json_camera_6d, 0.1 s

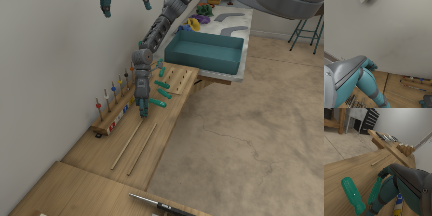R -77 -7 1000, 0 76 65, -4 65 -76, 96, tips 15 -13 123, 24 106 124, 6 107 125, -10 40 65. L -93 -271 586, 0 76 65, 92 -25 30, 96, tips 15 12 123, 21 -106 124, 4 -106 125, -13 -107 122. Base. Camera 667, 0 -76 -65
{"right": {"position": [-0.077, -0.007, 1.000], "rotation": [0.999, 0.029, -0.032, -0.043, 0.654, -0.755], "gripper": 0.096, "thumb": [0.015, -0.013, 0.123], "index": [0.024, 0.106, 0.124], "middle": [0.006, 0.107, 0.125], "ring": [-0.010, 0.040, 0.065]}, "left": {"position": [-0.093, -0.271, 0.586], "rotation": [-0.387, -0.601, 0.700, 0.922, -0.250, 0.295], "gripper": 0.096, "thumb": [0.015, 0.012, 0.123], "index": [0.021, -0.106, 0.124], "middle": [0.004, -0.106, 0.125], "ring": [-0.013, -0.107, 0.122]}, "base": [0.000, 0.000, 0.000]}

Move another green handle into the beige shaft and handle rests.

{"right": {"position": [-0.077, -0.016, 0.992], "rotation": [0.999, 0.029, -0.032, -0.043, 0.654, -0.755], "gripper": 0.096, "thumb": [0.015, -0.013, 0.123], "index": [0.024, 0.106, 0.124], "middle": [0.006, 0.107, 0.125], "ring": [-0.010, 0.040, 0.066]}, "left": {"position": [-0.093, -0.271, 0.586], "rotation": [-0.387, -0.601, 0.700, 0.922, -0.250, 0.295], "gripper": 0.096, "thumb": [0.015, 0.012, 0.123], "index": [0.021, -0.106, 0.124], "middle": [0.004, -0.106, 0.125], "ring": [-0.013, -0.107, 0.122]}, "base": [0.000, 0.000, 0.000]}
